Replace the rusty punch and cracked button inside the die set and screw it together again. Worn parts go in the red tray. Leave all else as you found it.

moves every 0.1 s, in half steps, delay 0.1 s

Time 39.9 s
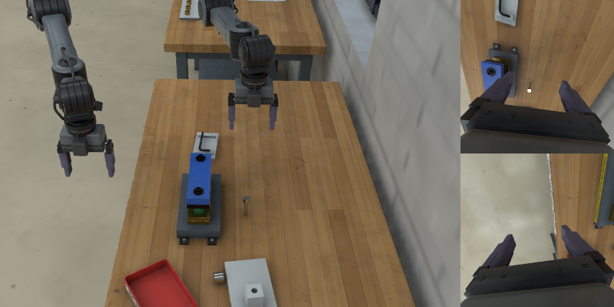C538 R415702490500600500600500501094e381632572 L514689525500600500600500500094e488644611

hold
B503502501
B512507505
B524513510
B535519515
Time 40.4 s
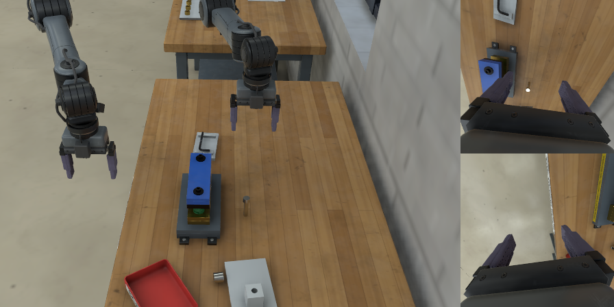C538 R419702485500600500600500502094e384632567 L518690521500600500600500502094e492644607

B544524518
B550527521
B553529522
B553529522
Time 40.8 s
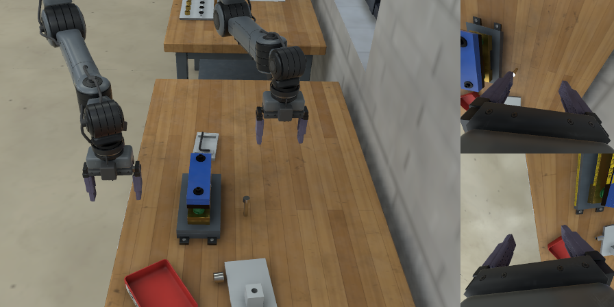C538 R440702463500600500600500508094e400632543 L537689506500600500600500508094e504644590

B550528521
B544525519
B537521516
B527515512
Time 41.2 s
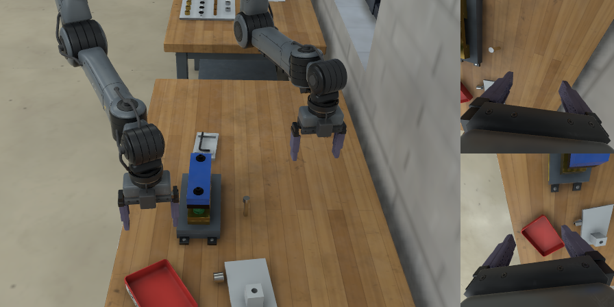C538 R461702444500600500599500514094e416632522 L555689492500600500599500514094e518644574

B516509507
hold
hold
hold
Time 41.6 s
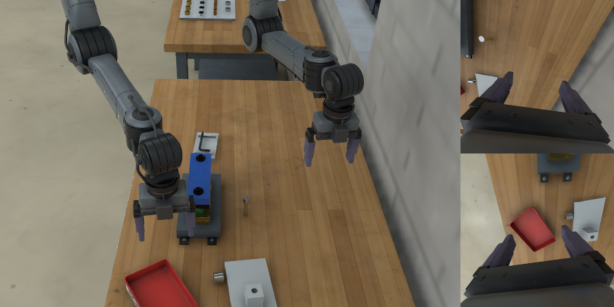C538 R466702441500600500599500515094e420632517 L559689490500600500599500515094e521644572

hold
hold
hold
R501500528500482500460
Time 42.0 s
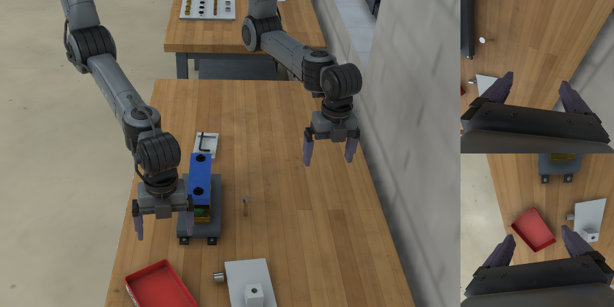C538 R465702441500600500599500515094e420632518 L559689490500600500599500515094e521644572

R506500561500462500460
R508502593500442500460
R510502610500428500500
R512502621500422500460
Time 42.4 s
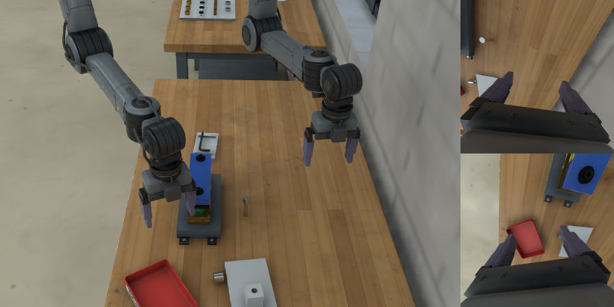C538 R467702456500600500588500548082e415637527 L559689490500600500599500515094e521644572

R515500624500420500462
R514500623503420501500
R511502622503420501500
R514502623500420500500
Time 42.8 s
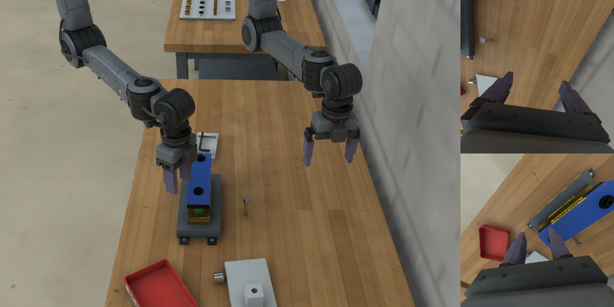C538 R470702487500600500537500593036e405644548 L559689490500600500599500515094e521644572

R512502624500420500500
R512500624503420501500
R512500621503422501500
R515502622500422500500
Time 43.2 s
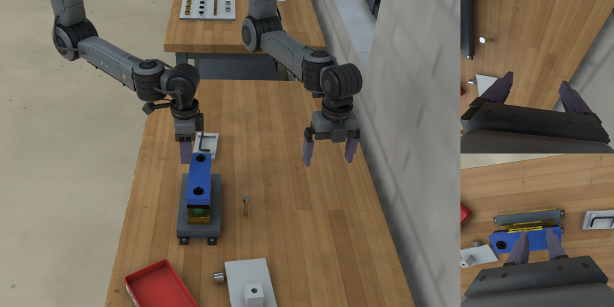C538 R473702514500600500477500597036e397644559 L559689490500600500599500515094e521644572

R512502621500420500500
R512500621502420499500
R514502623503422501500
R514502623501422502500
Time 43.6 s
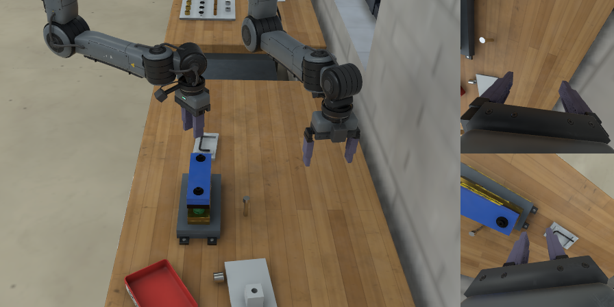C538 R476702542500600500425500566036e392644561 L559689490500600500599500515094e521644572

R513504618500422500500
R512516602502432499500
R509528583503446501500
R508540559500462500500
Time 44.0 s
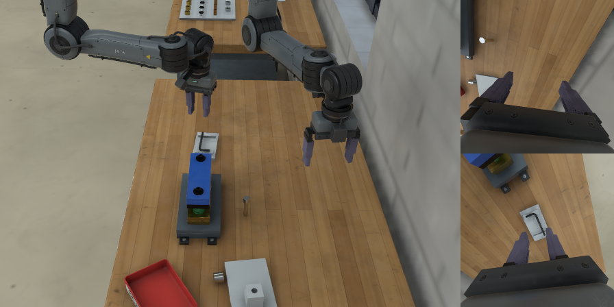C538 R478705565500600500402500520036e394644557 L559689490500600500599500515094e521644572

R507552541500474500500
R502562518501486502500
R500564507
R501558502502500499500
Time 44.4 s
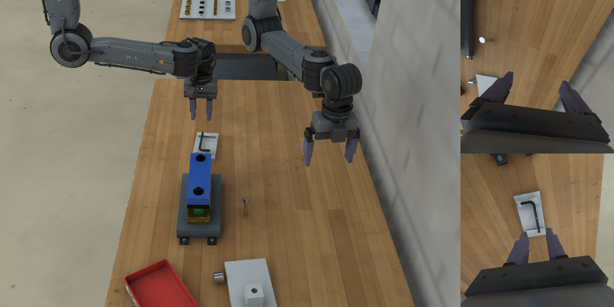C538 R479718571499600500400499507036e400643544 L559689490500600500599500515094e521644572

R502548499
R501528497
hold
hold
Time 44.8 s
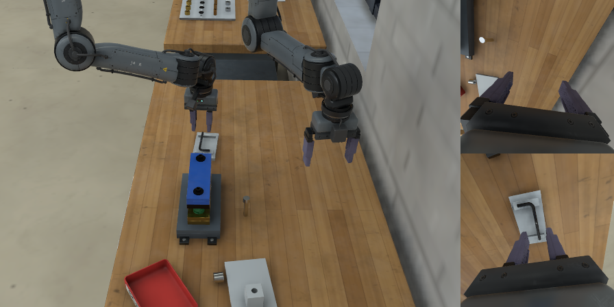C538 R479725571500600500400500507036e403643540 L559689490500600500599500515094e521644572

hold
R500514500
R499530498
R499536496
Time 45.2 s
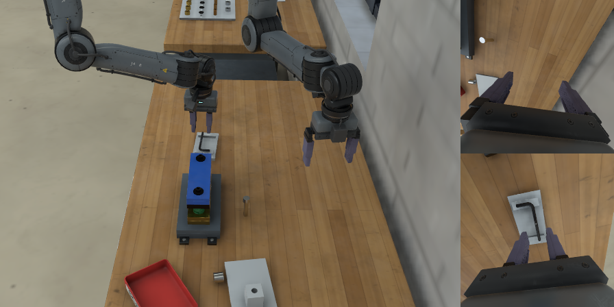C538 R478728571500600500400500507036e404642538 L559689490500600500599500515094e521644572

R501536497
R502532499
R502528499
R499516498
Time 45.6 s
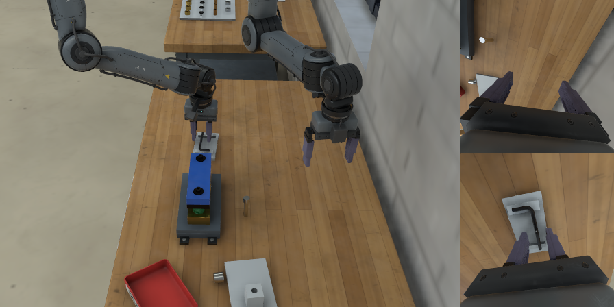C538 R479735570500600500400500507036e407642537 L559689490500600500599500515094e521644572

hold
hold
R500500500500500500464
hold
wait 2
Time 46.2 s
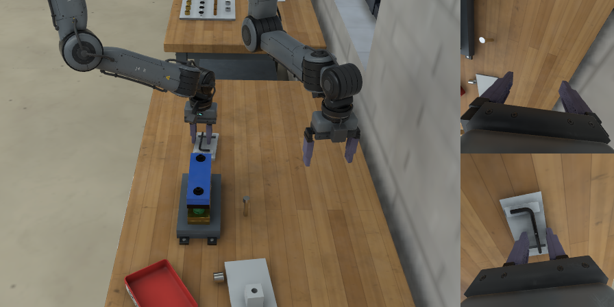C538 R478736570500600500400500507036e407642537 L559689490500600500599500515094e521644572

hold
hold
hold
hold
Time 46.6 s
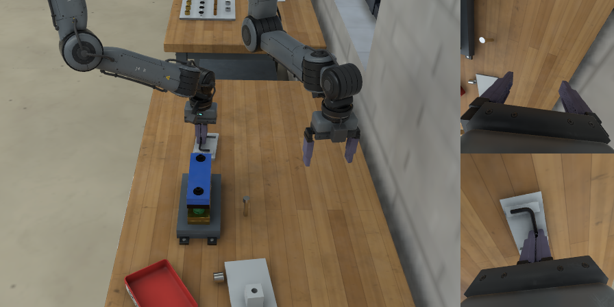C538 R479736570500600500400500507006e407642537 L559689490500600500599500515094e521644572

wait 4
R499500503
hold
hold
hold
R499472498500502500500 L467500505497500502460
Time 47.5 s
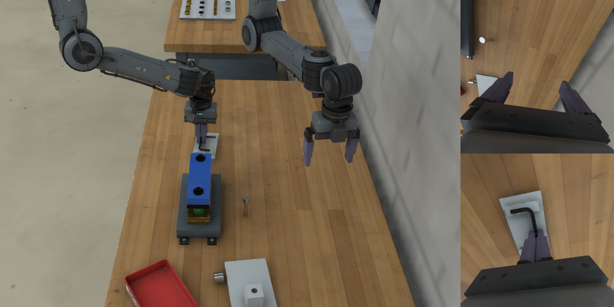C538 R478736570500600500400500507006e407642537 L559689490500600500599500515094e521644572

R496444491502508496500 L432500509492498503460
R481440467505530485500 L399502514491496504460
R471448438510554475500 L381502516487496506500
R459456412519572466500 L374500516486496507500
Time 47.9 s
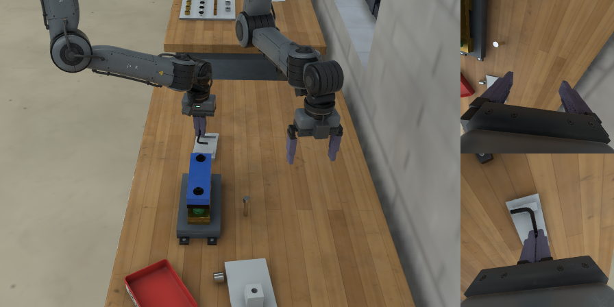C538 R476725566508600502403507523006e391641533 L542689492498600494599503517093e513643583

R456462400527584461500 L375500517486496507460
R455466395536588460500e352452489 L375500517487496506463
R455468395543586460500e372448505 L375500517487496506500
R454466394550580463500 L377500516486498507500
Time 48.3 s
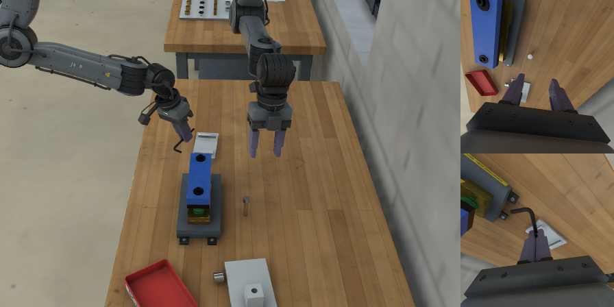C538 R467717544539591510440517578006e360632530 L514689496494598484598509520037e514641597

R453466395558576464500 L376500515487498509500
R453466395565572467500 L373500514487496509500
R454464396570566468500 L373498514486496507500
R454464396577560468500 L377500516487498506500
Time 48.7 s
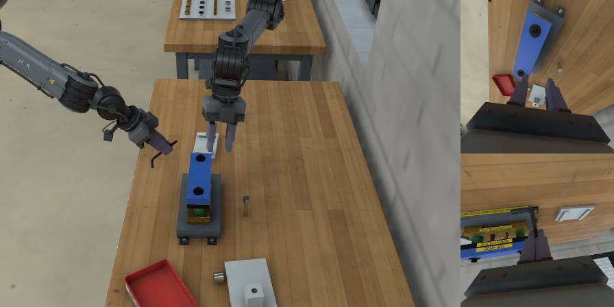C538 R456709521569571516494484599006e345622531 L486689500489596473596517521036e533640594

R452464398581554471500 L377500516488498508500
R451462400582546472500 L374500516487496509500
R454464408579536475500 L377502514487496509500
R467472428563524480500 L387506510487498506500
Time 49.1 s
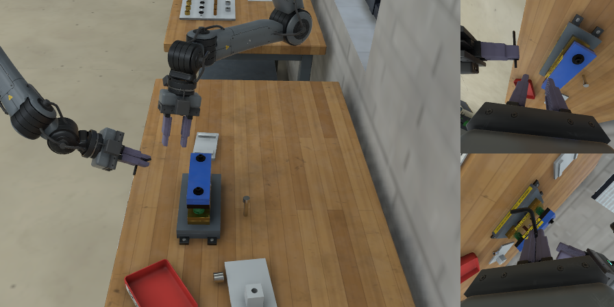C538 R445701499588543520519428567006e347622527 L458689504485592463595524522036e539642569

R480480455542514487500 L397512508489498505500
R491490479520508494500 L425522499493498504500
R497498495506502498500 L452528493
L478520495
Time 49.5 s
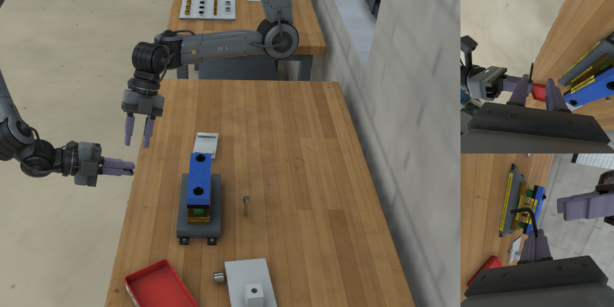C538 R441698490593529521518412543006e350622523 L438693505483588457593529522036e526643562

R503500501
hold
hold
L497512492498500501500
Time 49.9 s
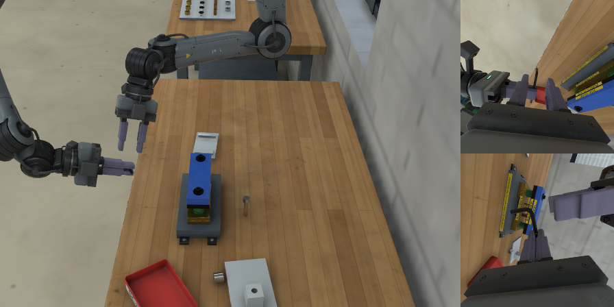C538 R441698490593529521518412543006e350622523 L437695504482588457593529521036e525643563

L496526486
L496530483
L495530482
L493528483
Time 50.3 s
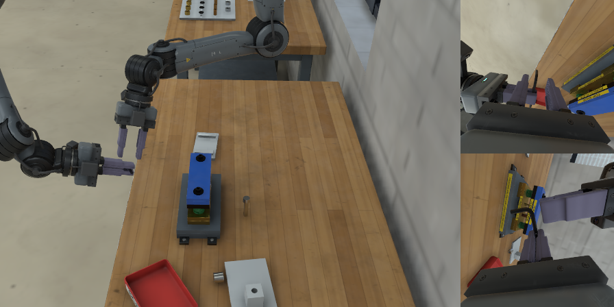C538 R441698490593529521518412544006e350622523 L436699502482588456593529521036e523644565

L494522487
L498514494
hold
L500500500
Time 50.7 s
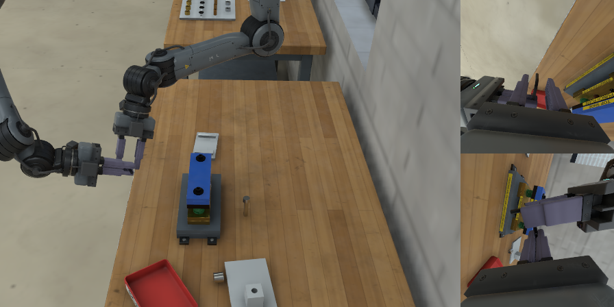C538 R441698490593529521518412544006e350622523 L435704499482588456593529521036e520644567

L500498500500502500464
hold
hold
hold
